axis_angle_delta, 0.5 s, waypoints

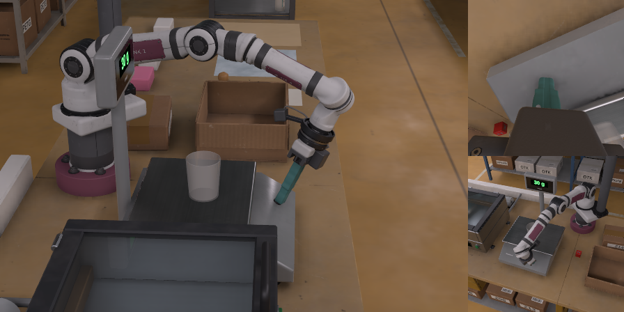R 441 172 935, -27 -29 -92, 29 -93 21, 0. Camera 1400 -836 1726, -66 60 -45, 67 74 1

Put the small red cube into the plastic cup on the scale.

position: 1.1 1.0 2.6; rotation: -0.52 0.85 -0.14 0.2; gripper: 0.0
